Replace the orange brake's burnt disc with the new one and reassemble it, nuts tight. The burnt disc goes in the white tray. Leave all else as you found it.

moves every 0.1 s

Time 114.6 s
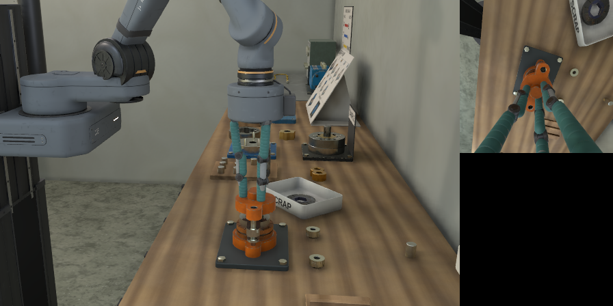C517 R511587472501600498559501580029e476471498

R499511500
R500507500
hold
R499499500
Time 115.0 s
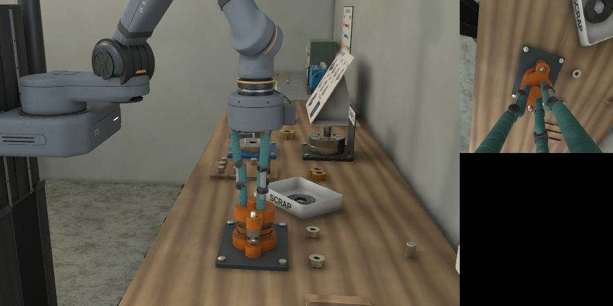C517 R511590472501600498559501580029e478473497

R499499501
hold
R499501501499500500512
hold
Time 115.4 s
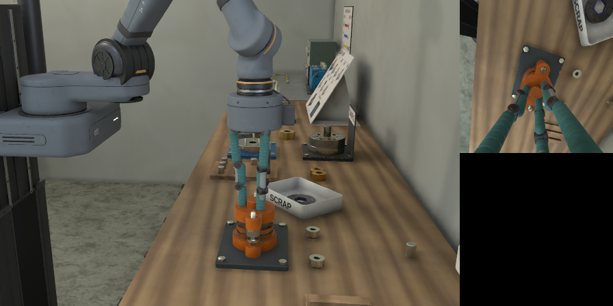C517 R511590472501600498559501580033e478473497

hold
hold
hold
hold
R500491499
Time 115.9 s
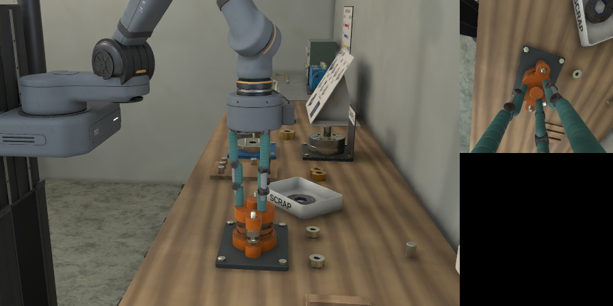C517 R511590472501600498559501580041e478473497

R502481498500497500500
R510480493500485501500
R520486486501471501500
R528493480501460502500
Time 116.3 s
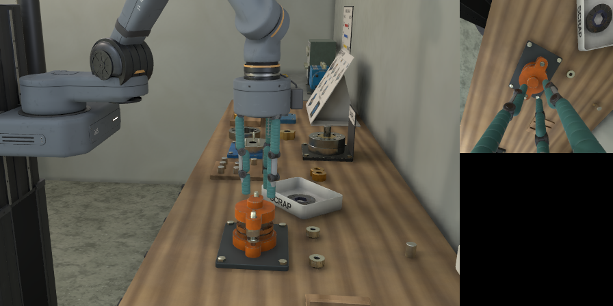C517 R516582469501600498539502592041e477472496

R532499477501454501500
R533506476501451501500
R532512477500451500500
R531523478500454499500
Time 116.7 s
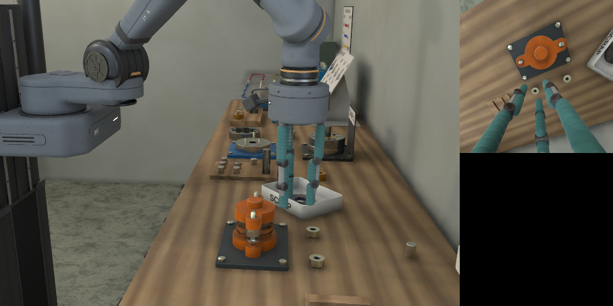C517 R530584458499600500468500595041e486481485

R527531481500459499500
R518532487500473499500
R508527494500488499500
R503515499500496499500
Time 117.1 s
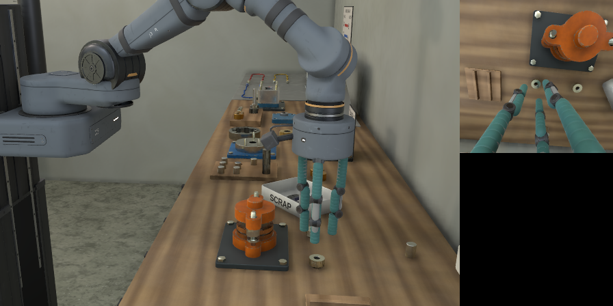C517 R538597453499600501432499573041e494494477

hold
hold
hold
R500509499
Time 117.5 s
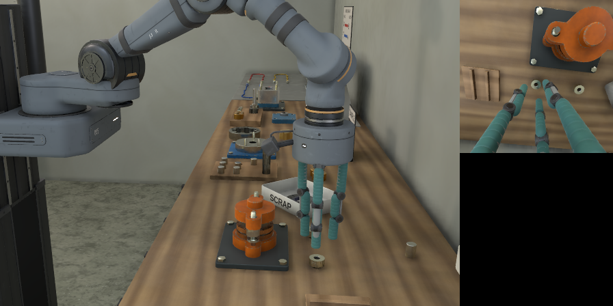C517 R538598453500600501431499572041e494494477

R500518499
R501522499499500499500
R501522499
R500518500
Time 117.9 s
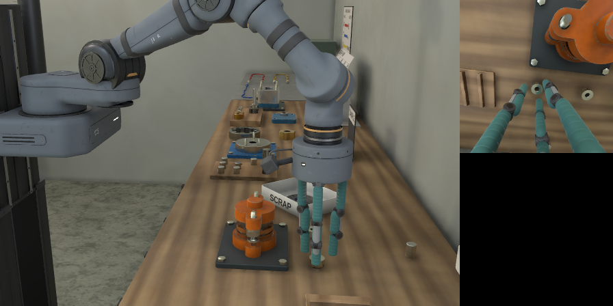C517 R538607452500600500431500572041e496499476

R500512500
R500506500
hold
hold
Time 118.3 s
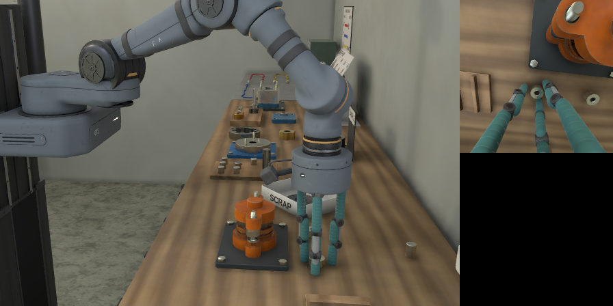C517 R538611452501600500431501572041e497501476

R500499500500500500460
hold
R500500500
hold
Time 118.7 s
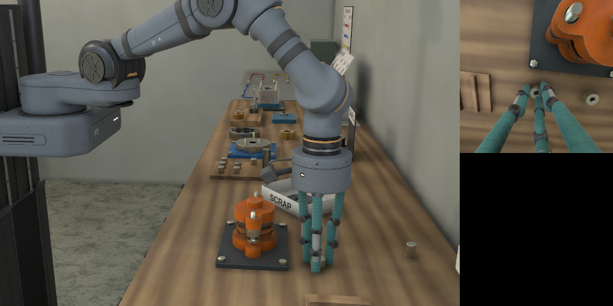C517 R538611452501600500431501572028e497501476

hold
hold
hold
hold
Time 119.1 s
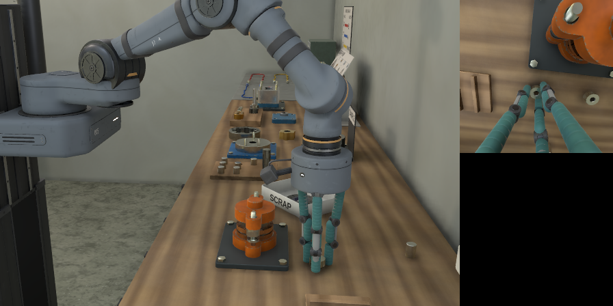C517 R538611452501600500431501572026e497501476

hold
hold
R500489500
R499476500500499500500
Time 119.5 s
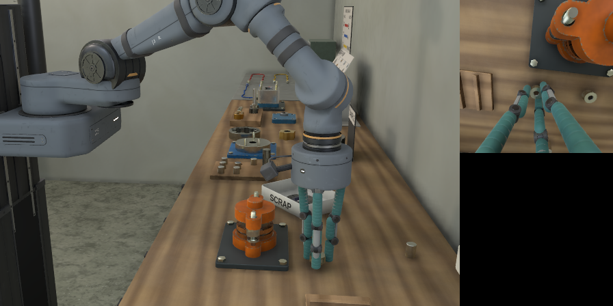C517 R538607452501600499431501572026e496500476

R494463501500493500500
R487456503500485501500
R477456505500475501500
R469460507501465501500e472465510
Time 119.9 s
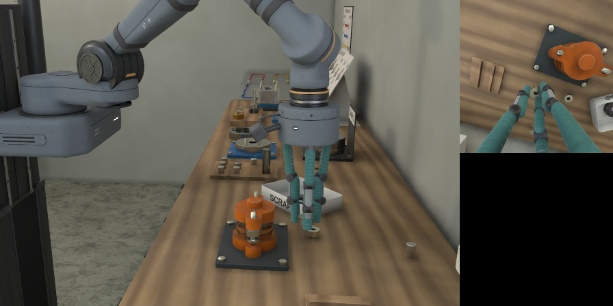C517 R531589454502600499413502549026e488486479

R463469509501458502500
R461479510500455502500
R462491509500455502500
R465500508501460502500
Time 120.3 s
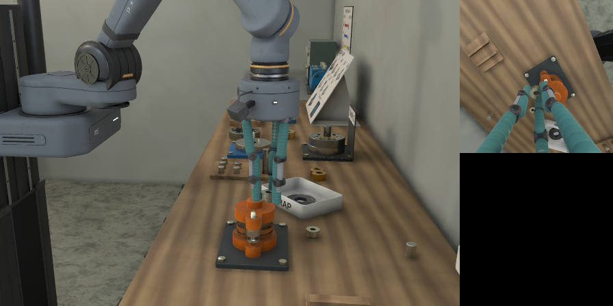C517 R515581458501600500401501485026e475473483

R478509505501474501500
R490514503500488501500
R497511501500496501500
R500504500500499500500
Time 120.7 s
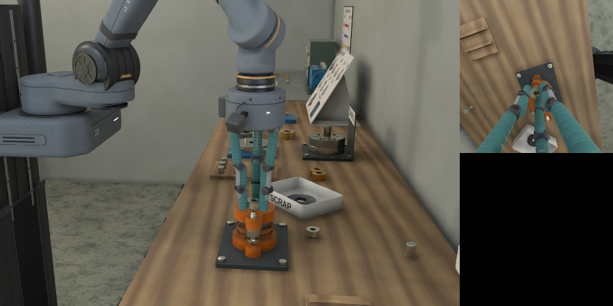C517 R510586459500600501406500467026e473472482

hold
R499499500
R500500500500498500500
R500502501500486500500
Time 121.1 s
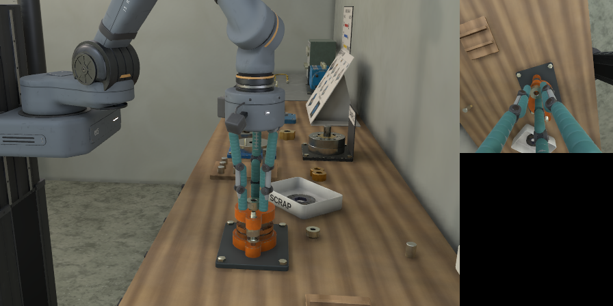C517 R510586459500600501407500463026e473472482

R499505501500475500500
R499507501500482500500
R500507500500494500500
R500505500
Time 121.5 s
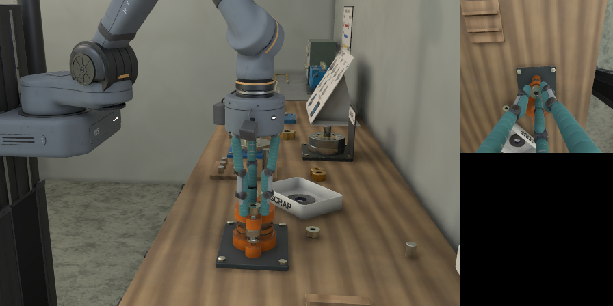C517 R510588459500600501417500444026e474473481

hold
hold
R499503501500504500500
R499503501500512500500
